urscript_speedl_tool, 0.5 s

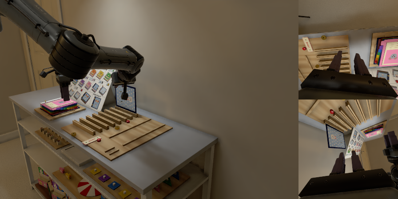R -143 309 1070, -30 50 81, -94 -1 -35, 23. L -426 393 1138, 0 100 0, -50 0 87, 39. Base. Camera 555, 0 34 94, 100 1 0

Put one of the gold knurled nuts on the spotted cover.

speedl(in_tool([0.000, 0.000, 0.000, 0.00, 0.00, 0.00]), a=5) # right
rq_move(192) # right
speedl(in_tool([0.000, 0.000, 0.000, 0.00, 0.00, 0.00]), a=5) # left
rq_move(148) # left
set_base([-0.006, -0.064, 0.058])
